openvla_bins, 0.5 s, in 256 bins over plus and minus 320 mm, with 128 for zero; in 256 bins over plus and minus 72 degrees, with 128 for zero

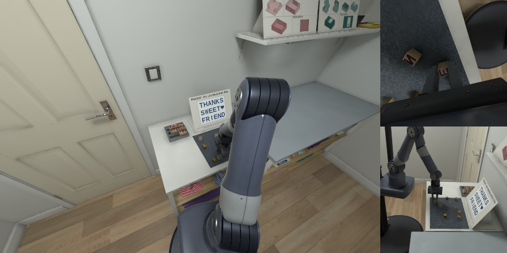R 184 178 777, 0 71 71, 28 68 -68, 21. Base. Camera 702, 0 -71 -70

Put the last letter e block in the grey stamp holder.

114 105 117 128 99 100 0 128 128 128
